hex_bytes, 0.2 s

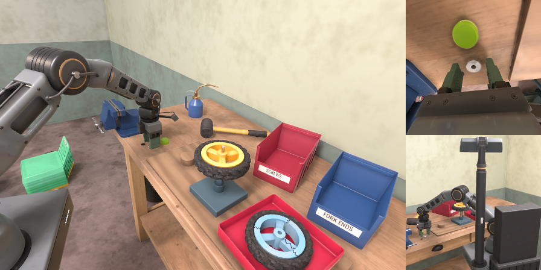R -183 495 784, 0 100 1, 58 0 -81, 49. Camera 519, 2 50 87, 100 -5 0

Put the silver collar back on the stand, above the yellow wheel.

7FE802854800800800E6E
